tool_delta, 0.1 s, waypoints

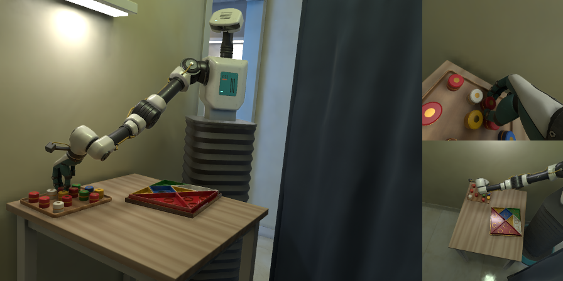R -507 369 1100, 0 100 0, -79 0 61, 27, tips 15 23 124, 24 65 126, 6 65 126, -9 40 66, -21 39 60. Base. Camera 1206, 1 14 99, 100 -9 0

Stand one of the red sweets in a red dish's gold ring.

R500500498500500500483t501513498i499493498m500499498r499501498l500501498 B500500500
